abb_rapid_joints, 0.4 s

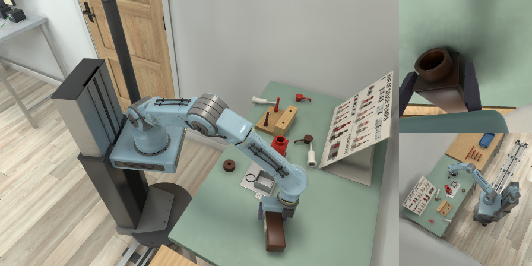R joints 37 55 19 77 -45 57 66, 617 -300 35, 1 -14 -99, 100 5 0, 72. Torso joints 569. Base. Camera 434 -776 925, -14 68 -72, 99 15 -4
MoveAbsJ [36.8,55.2,19.0,77.5,-45.4,57.1,65.8], vmax, fine, tool0;
g_MoveTo 72.0;
Set_torso [568.8];
Set_base [0.0,0.0,0.0];

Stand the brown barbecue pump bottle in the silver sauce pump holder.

MoveAbsJ [37.1,55.3,18.9,79.1,-45.5,55.0,67.1], vmax, fine, tool0;
Set_base [-0.1,0.0,0.0];
